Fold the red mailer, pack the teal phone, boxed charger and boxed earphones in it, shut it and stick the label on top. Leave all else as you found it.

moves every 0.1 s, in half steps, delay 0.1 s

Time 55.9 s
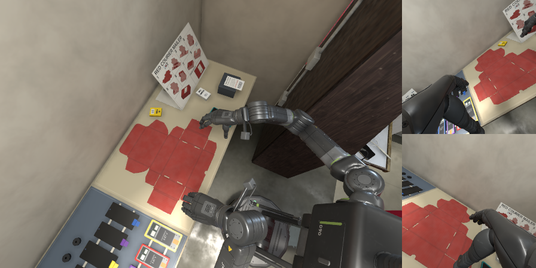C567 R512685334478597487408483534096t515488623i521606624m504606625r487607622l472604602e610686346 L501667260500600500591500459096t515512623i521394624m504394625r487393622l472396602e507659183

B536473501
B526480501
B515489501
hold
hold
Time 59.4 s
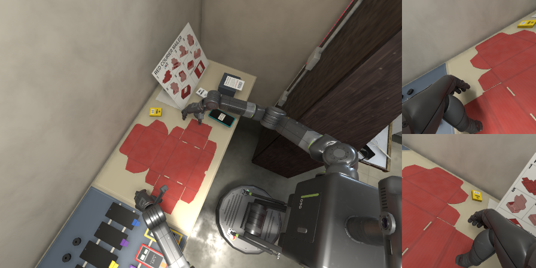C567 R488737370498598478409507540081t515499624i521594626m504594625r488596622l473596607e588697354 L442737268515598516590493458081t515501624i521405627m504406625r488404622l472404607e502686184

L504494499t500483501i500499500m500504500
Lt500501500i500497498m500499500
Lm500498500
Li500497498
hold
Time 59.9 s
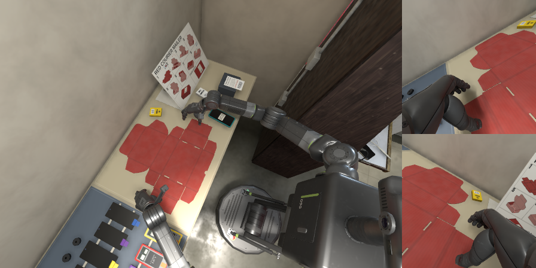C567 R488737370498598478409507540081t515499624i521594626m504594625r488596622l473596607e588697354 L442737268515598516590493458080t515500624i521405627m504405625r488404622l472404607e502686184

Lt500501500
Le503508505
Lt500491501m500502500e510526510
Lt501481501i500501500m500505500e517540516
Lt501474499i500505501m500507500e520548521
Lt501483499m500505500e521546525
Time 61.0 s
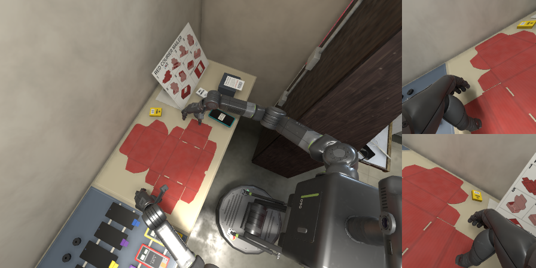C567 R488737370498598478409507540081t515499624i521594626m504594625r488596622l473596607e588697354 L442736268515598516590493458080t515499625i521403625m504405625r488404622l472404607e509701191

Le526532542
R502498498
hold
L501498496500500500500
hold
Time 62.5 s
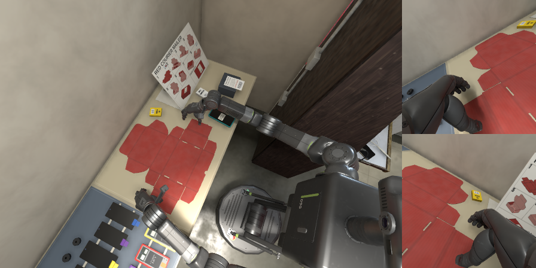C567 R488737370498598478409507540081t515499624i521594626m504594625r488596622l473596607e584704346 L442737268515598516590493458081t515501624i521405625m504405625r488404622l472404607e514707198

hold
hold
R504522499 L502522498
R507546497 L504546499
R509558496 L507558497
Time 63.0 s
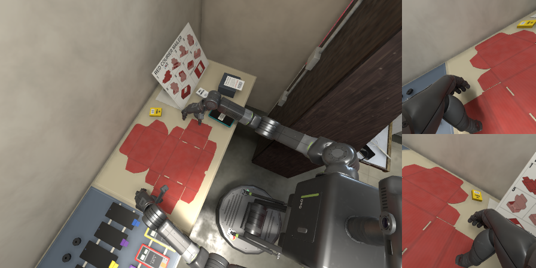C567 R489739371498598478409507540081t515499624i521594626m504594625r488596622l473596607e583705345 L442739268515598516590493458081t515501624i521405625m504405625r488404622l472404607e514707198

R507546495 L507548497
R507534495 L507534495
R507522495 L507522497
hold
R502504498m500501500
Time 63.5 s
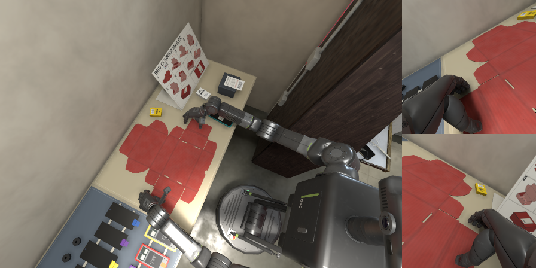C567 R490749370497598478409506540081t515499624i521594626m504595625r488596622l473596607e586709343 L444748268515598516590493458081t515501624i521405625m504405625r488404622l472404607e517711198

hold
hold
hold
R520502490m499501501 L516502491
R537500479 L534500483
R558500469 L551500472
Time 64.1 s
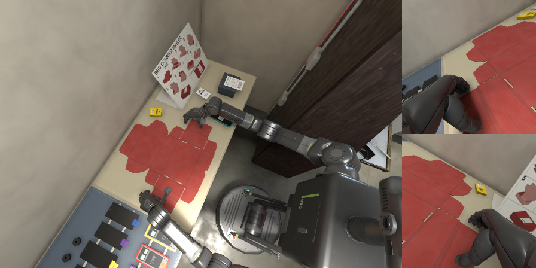C567 R492749369497598479409506540082t515499624i521594626m504598625r488595622l473596607e589711343 L446748267514598516590494458082t515501624i521405625m504404625r488404622l472404607e518713196

R567500461 L560500466m499502501
R576500457498498498500m500497500 L567500461
R580502451m500496500 L572500458
R582502450498496498500 L577500453498498498500m500503500
R582500450 L578502451
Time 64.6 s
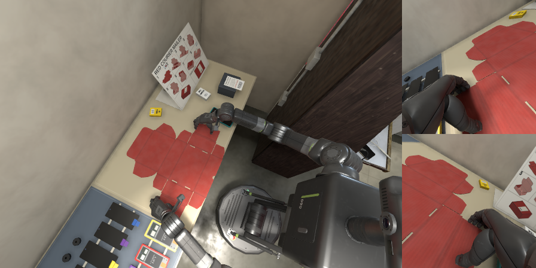C567 R507749360497598479408506539082t515499624i521594626m504596625r488595622l473596607e603718343 L459748259514598516590494458082t515501624i521405625m504404626r488404622l472404607e525720186

R578500451m500497501 L577502453500498498500
R573500454498498498500 L575500454500498498500
R561502462498496498500 L570500458
R549502469m500497500 L563500462498498498500
R528502481 L552500468
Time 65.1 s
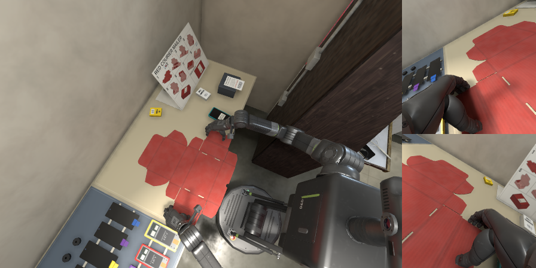C567 R525748350497598479407505537081t515499624i521594626m504595626r488595622l473596607e623722342 L478748248514598517591494460081t515501624i521405625m504405625r488404622l472404607e538726170

R512498490 L540498474
R498476500 L517486487
R491454504 L502472500
R478446508498500502500m500501500 L507470524502506500500
R467460513495502505500t500498501i500503500m500504500r500502500l500502499 L533480548503516505500m500499500
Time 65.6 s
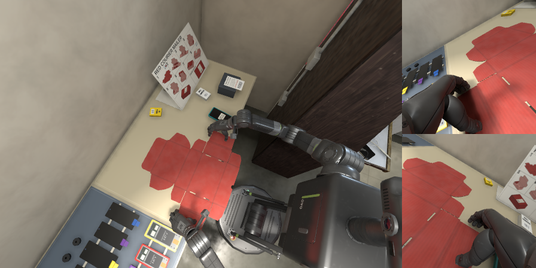C567 R524742349498598478407506537080t515499624i521594626m504593626r488595622l473596607e621721343 L483745246514598517591494459080t515501624i521405625m504406625r488404622l472404607e539726168

R440478524486506518500t500496501i500505500m500506500r500504500l500504498 L574490587506532509500
R411488534475512533500t500497500 L604492618508542512500
R382496547463518549500l499503499 L613496632508540510500
R364500553455522560500 L600498625506532509500
R356504556452524565500 L575506610503518505500
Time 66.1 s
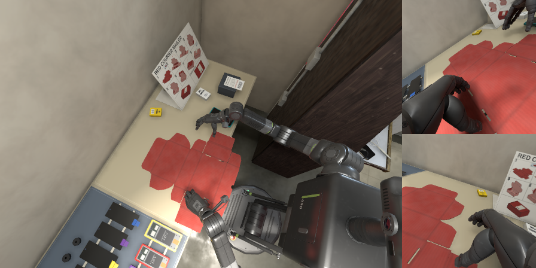C567 R501739357469585459412490546089t515495624i521599626m504599626r488599622l472599605e607722339 L504743272511598518576503435081t515501624i521405625m504406625r488404622l472404607e542730181

R360506552452524563500 L553512591e506506569
R378506546458522556500 L529520565e493498542
R403504535468520544500 L515524538e492496519
R441502518482514527500 L505524515
L504520503
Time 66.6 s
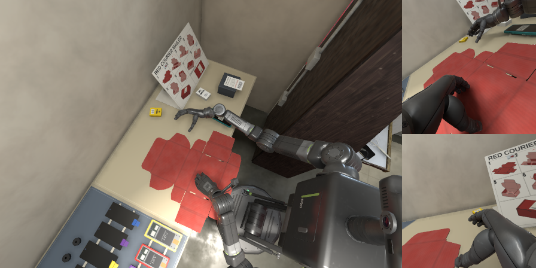C567 R473739367433549444428475564089t515495624i521599626m504599626r488599622l472599605e585717332 L512748287511598518574504433081t515501624i521405625m504406625r488404622l472404607e542731190

L503512496
hold
L503508496t501500500
hold
hold
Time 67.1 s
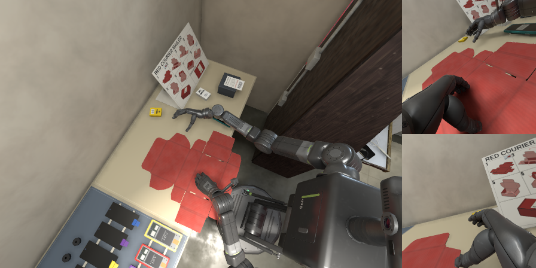C567 R473739367432549445429474565089t515495624i521599626m504599626r488599622l472599605e584717331 L512749287511598518574504433081t514501624i521405625m504405625r488404622l472404607e542731190

hold
L505508495505500507500m500499500
R500498498 L507506495507500514500
L509506494510500522500
L509506494513500527500
L509506494513500525500t502499501
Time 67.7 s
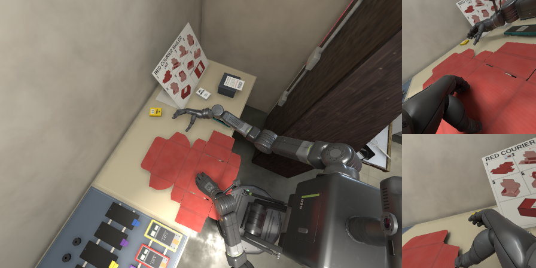C567 R473739367432549445429474565089t515495624i521599626m504599626r488599622l472599605e584717331 L512748287501597522573514433082t514502624i521405625m504405625r488404622l472404607e546733187

R497498495 L508506493510500520500
R484500480 L505508495505500513500
R467502462
R455504450
R455504452 L498510498500500498500
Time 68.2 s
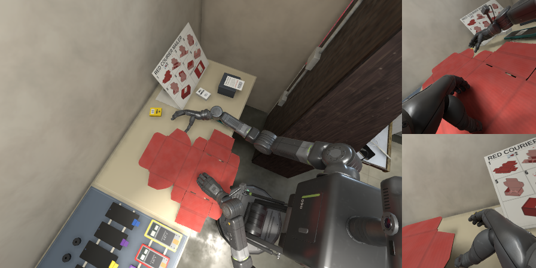C567 R470739364432549445429474565089t515495624i521599626m504599626r488599622l472599605e582717330 L513748287489596528571527434081t514501625i521405625m504405625r488404622l472404607e549734184

R470500467 L496512499497500493500m501500501
R487498485 L496516499495500487500t503500500
L494518501490498478500
R500496498498500500500 L496522501487498473500
R504476493491502492500t501499500 L496524501487500473500t502500500
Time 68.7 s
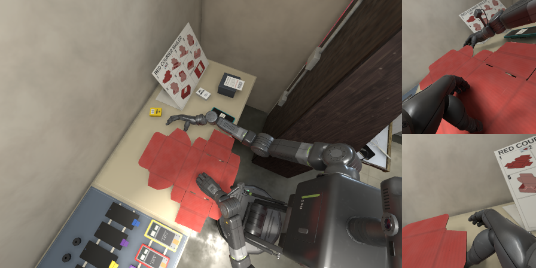C567 R464740357432549445429474565089t514495624i521599626m504599626r488599622l472599605e579716327 L512748287499597524573517434081t515501625i521405625m505405625r488404622l472404607e546732187

R511452488485502485500t502496500i500503500m500504500r500503500l500502499 L498524500490500478500m500499501
R525428479478500477500 L500522498493500484500t502499500
R540416474475500472500t503497500r500503500l500502499 Lm499498501
R556418467480500477500t504494498i500504499m500505500r500505500l500504498
R567422461486500487500t506493498 L505520497
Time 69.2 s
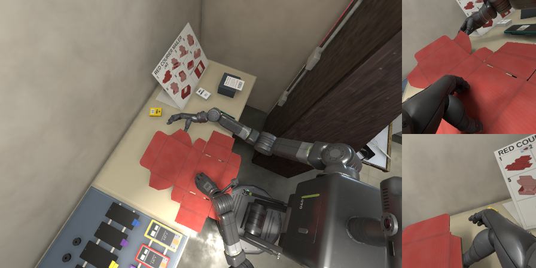C567 R470727353439550439427494568095t511492624i521601626m504602626r488603622l472601604e586719330 L511749287510598519574506433082t515502624i521405625m504406625r488404622l472404607e543731190

R578436459493500494500t507493498 Lt502498500
R582448460t508494498
R577464465
R561478472t507497499i500498500m500498499r500498500l500499500
R511496494i500498501m500498500
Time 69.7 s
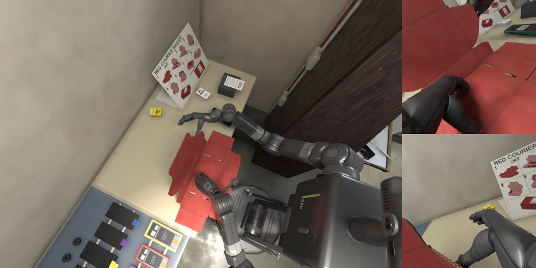C567 R488714344441550437427499568096t517487623i521605624m504606626r487607622l472604602e600726330 L511749287510598519574505433081t515502624i521405625m504405625r488404622l472404607e543731190

R460512516t500502501i500497501m500498500r500498500l500498501
R420530530t500503501m500497500r500498500 Lt502499501m500499501
R411546534t495506501i500495500r500498500l500499500
R417558536502500502500t496503501i500498501m501500500r500496500
R429564536505500505500t497509502i500495501m500498501 Lm500499501
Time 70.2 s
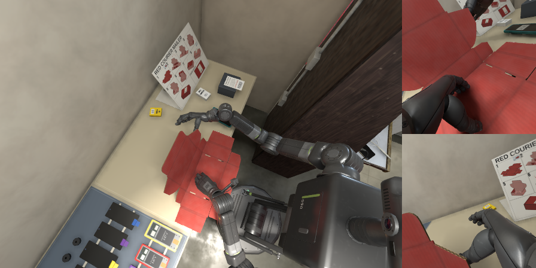C567 R477720349441550436426500568092t517494624i521600625m504602625r488603622l473597606e589720331 L511749287511598518574504433081t515502624i521405625m504405625r488404622l472404607e543731191

R444566531514502513500t499517502i500491501m500495500l499503499
R458558526520502521500t500525501i500486501m500492500r500499500 L505520497500500500500
R476540515t501529499i500486500m500492500
R490516508509502508500t500485498i500509498m500502500
Rm500504500
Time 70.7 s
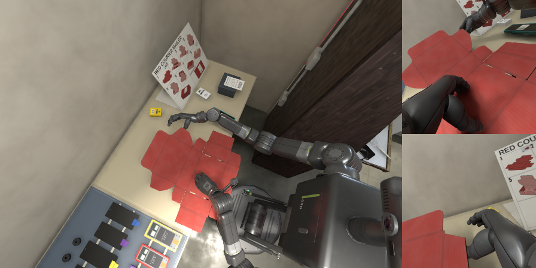C567 R466732355436549441427486567052t516522626i521585627m504594626r488600622l472599605e582717329 L511749287511598518574504433081t515502624i521405625m504406626r488404622l472404607e542731191

Rt499474498
Rt500486497 Lt502498501m501498500
Rt500492498
R500500500
R500502502 Lt501499500m500499500
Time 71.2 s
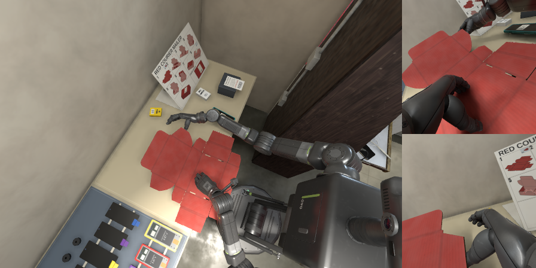C567 R466733355436550442427484567093t515491624i521599625m504599625r488600622l472599605e582717329 L511749287511598518574504433081t515501625i521405625m504405625r488404622l472404607e542731191

Rt501500500 Lt500495500i500503500m500501500
Rt500504501 Lt500490501i500506501m500503500
Lt500486501i500507501m500504500
Lt500489501i500503500m500503500
Rt500502500 Lt501493501i500499500m500502501
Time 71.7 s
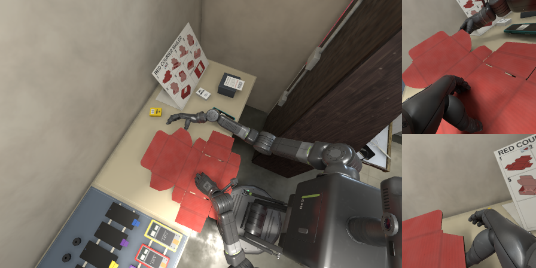C567 R466733355436550442427485567091t515493624i521599625m504599625r488600622l472599605e582717329 L512749287511598518574504433077t515501625i521411626m504405625r488404622l472404607e543731191

L503516496t501494501i500497500
L502508498t501498501i500495500m500500501r500499500l500499500
L501492494500498500500t501501500i500494499m500498500r500498500l500498499
L495470483t501503499i500495499
L486458460
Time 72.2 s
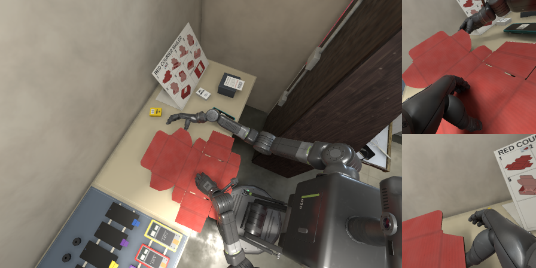C567 R466733356436550442427485567089t515495624i521599625m504599625r488600622l472599605e582717329 L512748287511598517574503433081t515500625i521405626m504404625r488403622l473404607e542731191

L473464433
L459482402t500501500e482484410
L440494367
L432498349
L432498349
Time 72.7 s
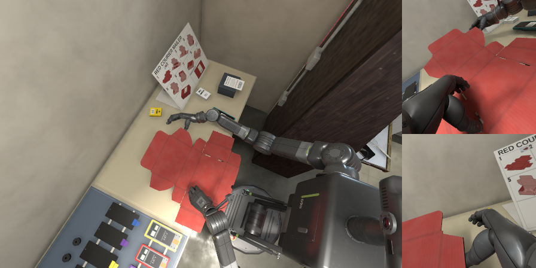C567 R466733356436550442427485567089t515495624i521599625m504599625r488600622l472599605e582717329 L502743266511598518575504434085t515504624i521404625m504403625r488403622l473404606e539728175

L445506372
L460522406
R507488495495500495500t501497500i500503500m500503500r500502500l500502499 L475536442
R515468487487498485500t501496500 L489540473
R529448478481498482500t501495499i500504500m500504500r500504500l500504498 L498536491
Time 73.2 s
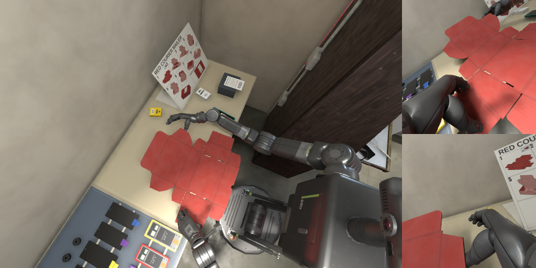C567 R466732355437550441427487567093t515493624i521601625m504600626r488601622l472600605e582717329 L491747242511598518575504434085t515504624i521404625m504403625r488403622l473404606e541719151

R545436473485498485500t501496499m500503500 L502530498
R562436468492500490500t501495498i500503499m500504500r500505500l500503498 L504530499
R574438467t500495498 L507530497t499498501m500498501
R581450464500498498500t500496498 L507530497t499497501
R583462456500494500500 Lm499497502
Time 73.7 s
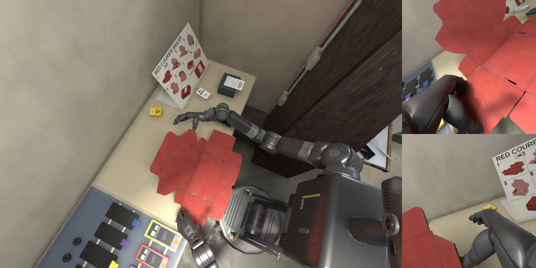C567 R480718348441550437427500568096t515488623i521604625m504606626r488607622l473602604e591721332 L490749242510598519575505434086t515505624i521404625m505405624r488403621l473404606e542719150

R579474443502486498500t502498499m500501500 Lt499496500
R573486425504478493500 Lm498496501
R557500404505472485500t500502500i500499500m500498500r500497500l499501499 Lm498496501
R541518382503472474500t499503501 Lt500495501m498496501
R524532368505474464500t501504501
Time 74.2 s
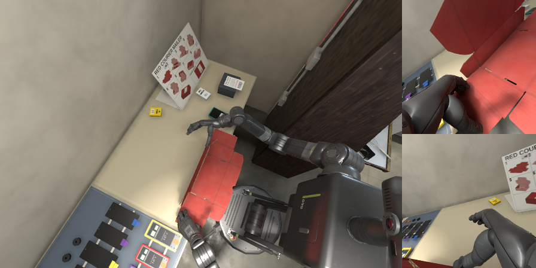C567 R499715328457557430417505555095t515492623i521600626m504605626r488605622l473600605e605727332 L491749242510598518574505433086t514505624i521404625m505404625r488402621l473404606e542719150

R512540364507476457500t499502501i500503499m500499500 Lm498496501
R503540368512476451500t499502501i500500499m500496500r500495500l499500500 Lt501495501
R498544371513474446500i500500499m500496500
R497546379516472444500i500501499m500496500 Lm497496501
R496550383519468441500e400458479 Lt501495501
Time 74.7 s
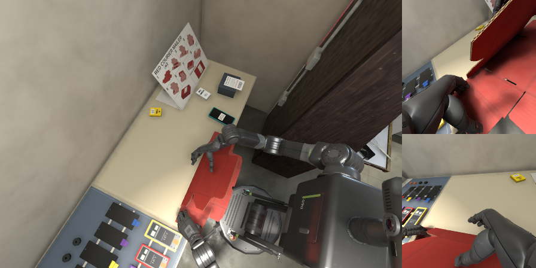C567 R503726296498572431415536539086t516496625i521595627m504600626r488600622l472597606e591723328 L491749241510598518574505433086t514504624i521404625m505404625r488402621l473404606e542719150

R495538397520470445500l500502499e400442491
R490520412518476455500m500499500e404430498
R487502428516482464500t500505501i500506499e415430496 Lt501494502m497496501
R484490439514484472500t500513502i500502500m500497500e425434488
R487492456507488475500t500521501i500496501m500495500e437442487
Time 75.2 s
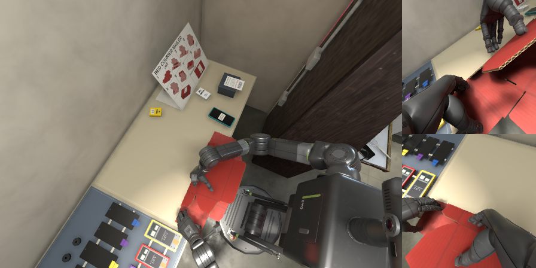C567 R503730277536575444425559530086t515498625i521598627m504599625r488599622l472597606e573711326 L491749241510598518574505433086t515504624i521404625m504403625r488402621l473404606e542719150

R489498475500492471500t500518500i500493501m500495500e453450490
R493506492495496474500t500510500e470464498 Lt500496501i500501501m499499500
R498510498493498484500t500481498i500505498m500504500e485478503 Lt500492501i500504501m500502500
R502512498495500493500m500505500e498492508 Lt500486501i500507501m500503500
R505514497r500499500e504498509 Lt500481501i500509500m500504500
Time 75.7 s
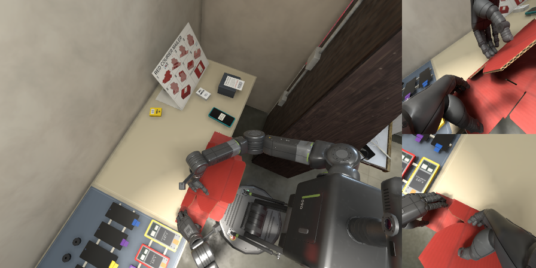C567 R502730273551567446435571527074t515507626i521595627m504596625r488599621l472598606e562700325 L490749241511598518574504433085t516505625i521406626m505403625r488402621l473404606e542719150

R505516495m500503500e504500509 Lt500482502i500505501
R505518497e504500509 Lt500485501i500501500
R505520497r499500501e504500509 Lt499489501i500497500m499504501
R505522497e504502509 Lt499492501i500496500m499503501
R505524495m499504500r499502501e505502507 Lt499493501i500495500
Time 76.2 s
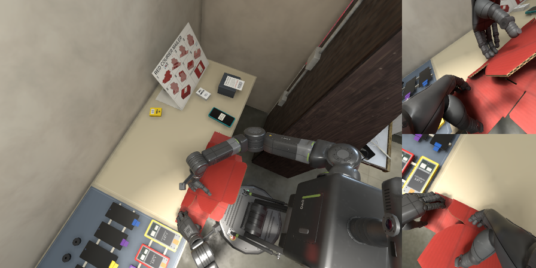C567 R501731273550568447434570528088t515495624i521598626m504598625r488595621l472598606e562697328 L491749241511598517574503433083t516504624i521410627m505403625r488402621l473404606e542719150

R508526493r499504501e507504508 Lt499495501m499502501
R509526494r499506501e507506506 Li500498499
R512528492r499509500 Lt499492501i500500499
R514530491r498511500 Lt499491501
R517532489m499502500r498513499 Lt499492501
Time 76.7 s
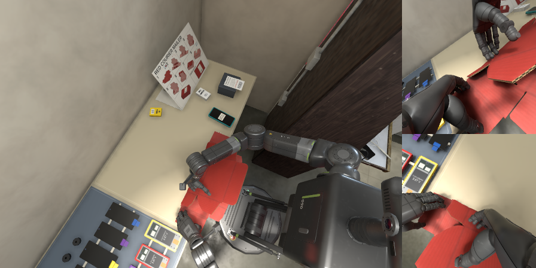C567 R501732273550569448434569529088t515495624i521598626m504599625r489591622l472598606e562696329 L490749241511598518575504433084t516505624i521407626m505403625r488402621l473404606e542719150

R519534490r498514499 Lt499494501i500499500
R519536490r497516499 Lt499495501i500498500
R519536490m499502500r497517499 Lt499496501m499501500
Rr497519498 Lt499497500
Rr496520498 Li500499500
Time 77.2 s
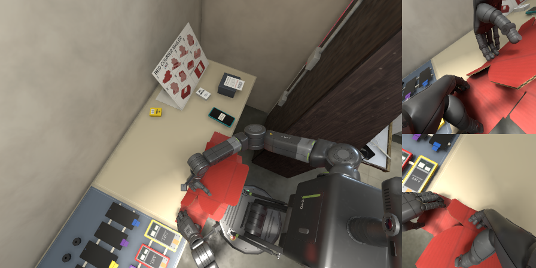C567 R502733273549570448433568529088t515495624i521598626m504599625r489591622l472598606e562697330 L490749241511598517575504433085t516505624i521405626m505403625r488402621l473404606e542719150

Rm499502501r496522497
Rr496523497 Lm499500501
Rr496524496
Rr495526496
Rr495526495 Lt500497501i500499500
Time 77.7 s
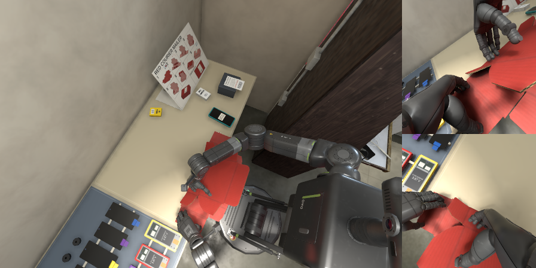C567 R502733273549570448433568529088t515495624i521598626m504600625r488593622l472598606e562697330 L491749241511598518575504433086t515505624i521404626m505403625r488402621l473404606e542719150

Rr495526494
Rr495525494
Rm500500501r495524494
hold
hold
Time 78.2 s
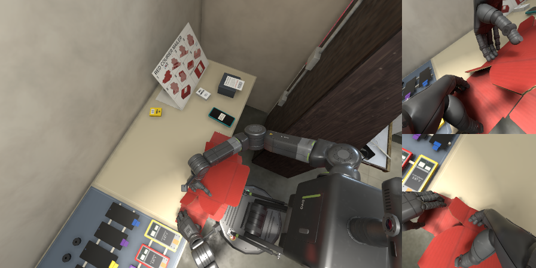C567 R502733273549571448433568529089t515495624i521598626m503600625r488602621l472598606e562697330 L491749241511598517574504433086t516504624i521403626m505403625r488402621l473404606e542719150

Rr495517495
Rm500499501r495515496 Lt499498501
Rr495513497
Rr496510498
Rm501500501r496508499 Lt500494500i500502500m499501500
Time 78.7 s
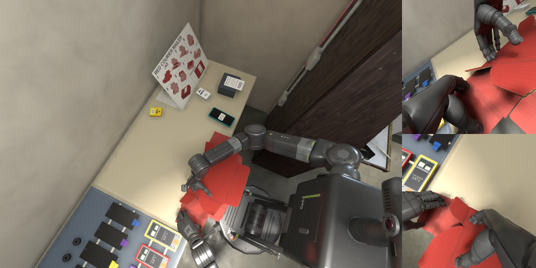C567 R502734273548571448432568529088t515495624i521598626m503599625r487607620l472598606e563697330 L490749241511598517575504433086t516505625i521403626m505403625r488402621l473404606e542719150

R514530493r496507499 Lt500489501i499505501m499502501
Rr496505499 Lt500488501
Rm501500500r496504500 Lt500491501i500502500
Rr496503500 Lt500493501i500499499
Rr496502501 Lt499495501i500498499m499502500
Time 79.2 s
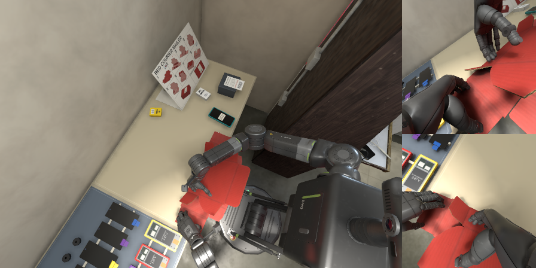C567 R502734273548571449432567529088t515495624i521598626m504598626r488606620l472598606e563697330 L491749241511598517574504433084t516504624i521408626m505402625r488402621l473404606e542719150

Rr496500501 Lt499496501i500497500
Rr496499501 Lm499501500
Rm499500500r496498501 Lt499497501
Rr496498502 Li500499500
Rr496497502
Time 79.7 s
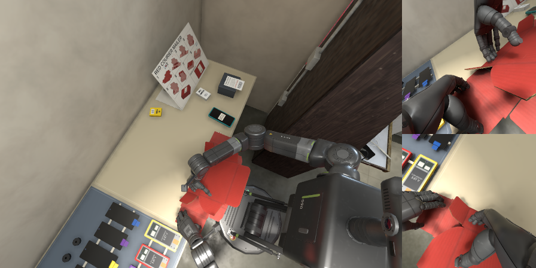C567 R502735273549570448433568529088t515495624i521598626m504598626r487601621l472598606e563697330 L490749241511598517574504433087t514506624i521404626m505404624r488402621l473404606e542719150

Rr497500502 Lt501493501i500501500
Rm500501499r497500502 Lt501490501i500503500m499501501
Rr497500502
Rr497500501 Lt501491501i500501500
Lt501493501i500499500m499501501
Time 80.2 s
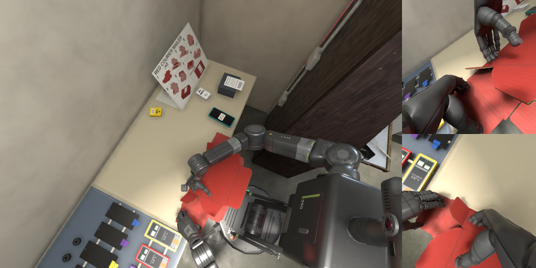C567 R502735273549570448433568529088t515495624i521598626m504599625r487600622l472598606e563697330 L491749241511598517574504433086t514506624i521407626m505404624r488402621l473404606e542719150

Rr497499501 Lt501494501i500498500
Lt501495501m499500501
Rr498499501 Li500498500
hold
hold
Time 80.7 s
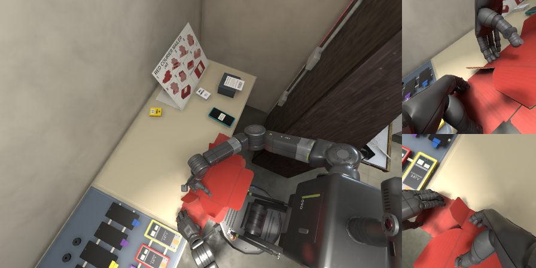C567 R503735273550569448434569529088t515495624i521598626m504599625r486595622l472598606e563698329 L491749241511598517574504433088t513507623i521404626m506404625r488402621l473404606e542719150

Lt502494502
R509518494r499505500
Rr499506500 Lt502495502
R512522492r500507500 Lt502492502i500501500
R514524491r500508500 Lt503488502i500504500m498501501
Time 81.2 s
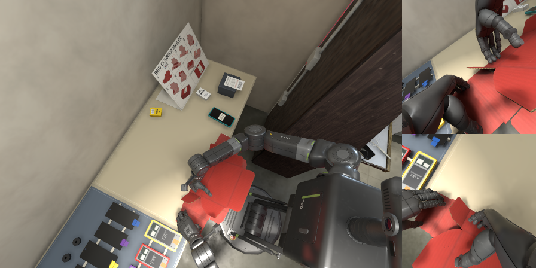C567 R503736273550569448434570528088t515495624i521598626m504599625r487595622l472598606e563698329 L491749241511598517574504433088t513507624i521404626m506404625r488402622l473404606e542719150

R514526491r500509500 Lt503484502i500506501m498502501
Rm500500501r499510499 Lt503483502
R513526488r499511499 Lt503485502i500501500
Lt503487502m498502501
Rr499512499
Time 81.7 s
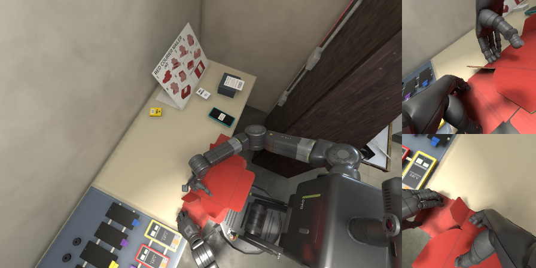C567 R503736273549570448433569529088t515495624i521598626m504599625r487595622l472598606e563698330 L491749241511598517574504433085t512506624i521409626m506403625r488402622l473404606e542719150

Rr499513499 Lt503489502i500498500
Rr499514498 Lt503491502i500498500m498501501
Rr499515498 Lm498501500
hold
Rr499516497 L496500499500500500500t503490502
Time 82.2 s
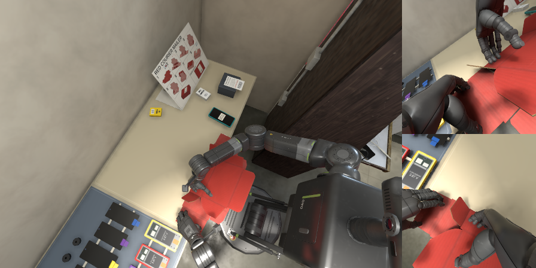C567 R503736273549570448434569529088t515495624i521598626m504599625r487595622l472598606e563698330 L491749241511598517574504433086t512507624i521407626m506404625r488402621l473404606e542719150

Rr499517497 Lm498501501
Rr499518497 L496502501
Rm500500501
Rr500520496
Rr500520496 L500500500500500500500
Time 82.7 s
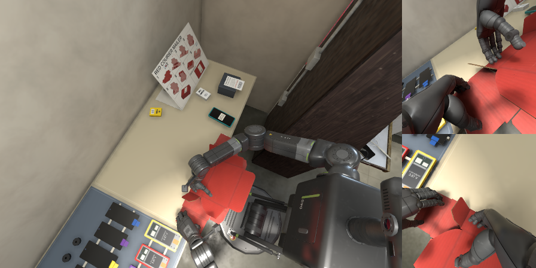C567 R503736272550570448434569530088t515495624i521598626m504599625r487595622l472598606e563698330 L490749241511598517574503433079t515499625i521407626m504405626r488402621l473404606e541719150

Rm500500502r500521495
Rr500521495
Lt500498500
Rr499518495
Rm501500501r498517496
